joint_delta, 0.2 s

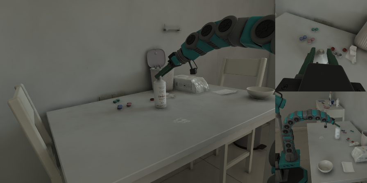R joints 5 0 9 20 10 17 -35, 630 -37 918, 76 26 -59, 33 -94 0, 34. Torso joints 205. Camera -62 498 1055, 84 -49 -24, -51 -86 -6

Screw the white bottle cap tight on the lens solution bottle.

R499500502499499501497466
